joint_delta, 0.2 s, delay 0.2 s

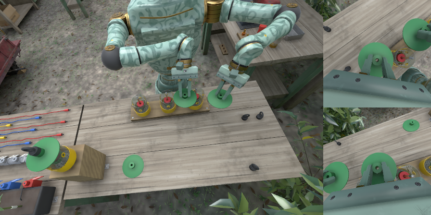R joints 109 4 -94 110 102 -122 -27, 477 36 1015, 64 -7 -76, -11 -99 -1, 27. L joints 105 61 -89 118 112 -77 -151, 502 197 1006, 30 -36 -88, -77 -63 -1, 27. Torso joints 278. Base. Camera 870 -33 1581, -51 -7 -86, 8 99 -12

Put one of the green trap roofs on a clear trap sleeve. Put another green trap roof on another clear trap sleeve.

R580479477568606485631496 L526489513538562481468496 B500500500
